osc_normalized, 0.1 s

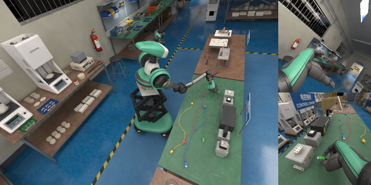R 646 -328 54, 45 -41 -79, -68 -73 -1, 1, tips 16 36 122, 16 59 124, 7 45 63, -10 42 56, -22 42 51. L 382 529 465, 70 71 -7, 64 -66 -39, 96, tips 15 12 123, 21 -106 124, 4 -106 125, -13 -107 122, -28 -104 102. Base. Camera -225 -1179 1170, 7 73 -68, 95 -25 -18

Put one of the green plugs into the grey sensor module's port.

[0.037, -0.015, -0.005, 0.009, -0.003, -0.078, 1.00, 0.000, 0.000, 0.000, 0.000, 0.000, 0.000, 0.000, 0.000, 0.000, 0.000, 0.000, 0.000, 0.000, 0.000, 0.000, 0.000, 0.000, 0.000, 0.000, 0.000, 0.000, -1.00, 0.000, 0.000, 0.000, 0.000, 0.000, 0.000, 0.000, 0.000, 0.000, 0.000, 0.000, 0.000, 0.000, 0.000, 0.000, 0.000, 0.000, 0.000]
